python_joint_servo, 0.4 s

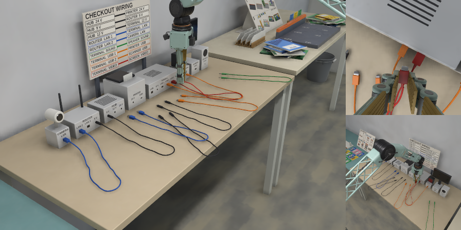R joints 6 59 72 0 49 -26, 986 -99 869, 0 1 -100, 34 -94 -1, 19. Torso joints 162. Base. Camera -14 1279 1567, 54 -70 -47, -80 -60 -1
arm.servo_j([0.105, 1.031, 1.264, 0.007, 0.850, -0.457])
arm.gripper.move(0.019)
torso.move(0.162)
base.move(0.000, 0.000, 0.000)

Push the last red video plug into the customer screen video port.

arm.servo_j([0.201, 1.064, 1.182, -0.002, 0.897, -0.400])
arm.gripper.move(0.000)
